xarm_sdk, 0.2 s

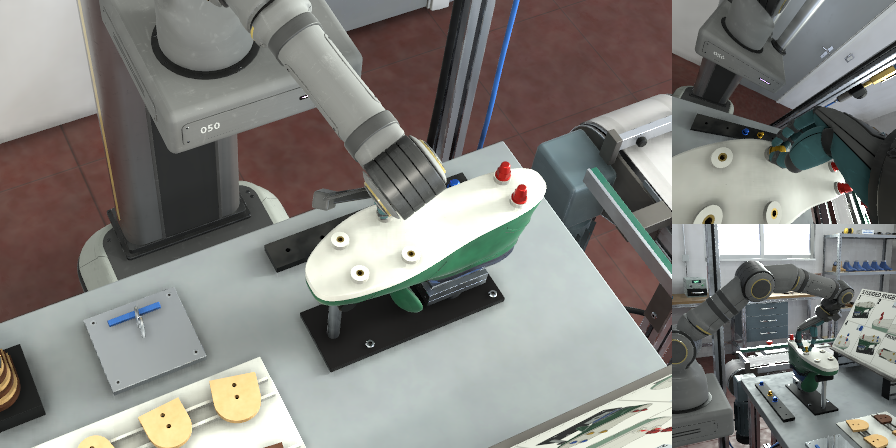R 465 58 202, -1 0 -100, -84 54 1, 7, tips 12 29 104, 20 47 105, 5 51 106. Base. Camera 1105 -370 1223, -51 29 -81, 44 90 5
arm.set_servo_cartesian([465.1, 58.4, 201.6, 179.7, -0.2, -122.7])
arm.set_gripper_position(76)
arm.move_thumb(12.5, 29.3, 104.4)
arm.move_index(19.6, 47.1, 105.1)
arm.move_middle(5.2, 51.2, 106.0)
base.move(0.0, 0.0, 0.0)

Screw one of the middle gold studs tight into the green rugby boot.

arm.set_servo_cartesian([465.1, 58.1, 199.3, 179.8, -0.2, -122.7])
arm.set_gripper_position(0)
arm.move_thumb(13.5, 39.3, 101.4)
arm.move_index(18.9, 43.4, 103.9)
arm.move_middle(4.8, 42.6, 101.9)
